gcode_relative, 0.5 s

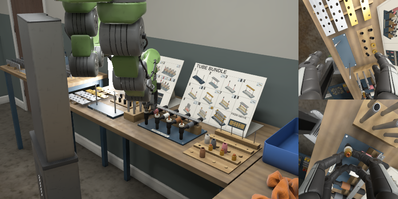R 405 233 953, 0 0 -100, 71 70 0, 12, tips 17 -14 146, 18 14 147, -18 7 144, -18 -6 144. L 303 588 1069, 0 0 -100, 100 -9 0, 126, tips 18 74 147, 18 -74 147, -18 -74 147, -18 74 147. Base. Camera -262 -995 1529, 44 82 -35, 88 -48 0

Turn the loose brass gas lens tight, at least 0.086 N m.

T1 G91 G1 X-0.4 Y0.3 Z0.3 A0.0 B-0.1 C-0.7 S21.4
T1 M100 (thumb) -0.9 -7.1 1.2
T1 M100 (index) 0.0 8.7 1.7
T1 M100 (middle) 0.0 8.2 1.3
T1 M100 (ring) 0.0 -8.8 1.3
T2 G91 G1 X-0.6 Y0.4 Z0.0
